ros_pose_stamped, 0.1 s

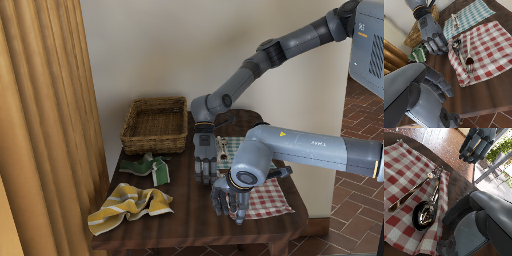R 586 10 21, 1 -1 -100, 8 100 -1, 29, tips 17 24 124, 26 70 125, 6 69 125, -15 70 121. L 542 271 69, 0 0 -100, -34 94 0, 30, tips 17 -23 124, 26 -69 124, 6 -70 124, -15 -70 121. Base. Camera 646 1064 648, -1 -92 -40, -100 3 -4
right_pose: {position: {x: 0.5856, y: 0.0098, z: 0.0211}, orientation: {x: 0.041, y: 0.999, z: -0.006, w: 0.004}}
right_gripper: {position: 0.0288}
right_thumb: {thumb_x: 0.0169, thumb_y: 0.0241, thumb_z: 0.1238}
right_index: {index_x: 0.0256, index_y: 0.0696, index_z: 0.1245}
right_middle: {middle_x: 0.0056, middle_y: 0.0694, middle_z: 0.1245}
right_ring: {ring_x: -0.0146, ring_y: 0.0699, ring_z: 0.1209}
left_pose: {position: {x: 0.5425, y: 0.2714, z: 0.0687}, orientation: {x: -0.174, y: 0.985, z: 0.001, w: 0.001}}
left_gripper: {position: 0.0298}
left_thumb: {thumb_x: 0.0166, thumb_y: -0.0233, thumb_z: 0.1236}
left_index: {index_x: 0.0256, index_y: -0.0694, index_z: 0.1245}
left_middle: {middle_x: 0.0056, middle_y: -0.0698, middle_z: 0.1245}
left_ring: {ring_x: -0.0146, ring_y: -0.0699, ring_z: 0.1209}
base: {forward: 0.0000, left: 0.0000, turn_left: 0.000}

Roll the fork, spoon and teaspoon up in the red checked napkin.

right_pose: {position: {x: 0.5847, y: 0.0100, z: 0.0149}, orientation: {x: 0.041, y: 0.999, z: -0.006, w: 0.005}}
right_gripper: {position: 0.0290}
right_thumb: {thumb_x: 0.0168, thumb_y: 0.0242, thumb_z: 0.1238}
right_index: {index_x: 0.0256, index_y: 0.0704, index_z: 0.1245}
right_middle: {middle_x: 0.0056, middle_y: 0.0695, middle_z: 0.1247}
right_ring: {ring_x: -0.0150, ring_y: 0.0699, ring_z: 0.1209}
left_pose: {position: {x: 0.5426, y: 0.2715, z: 0.0686}, orientation: {x: -0.174, y: 0.985, z: 0.001, w: 0.001}}
left_thumb: {thumb_x: 0.0167, thumb_y: -0.0230, thumb_z: 0.1235}
left_index: {index_x: 0.0255, index_y: -0.0693, index_z: 0.1245}
left_middle: {middle_x: 0.0056, middle_y: -0.0695, middle_z: 0.1241}
left_ring: {ring_x: -0.0150, ring_y: -0.0703, ring_z: 0.1212}
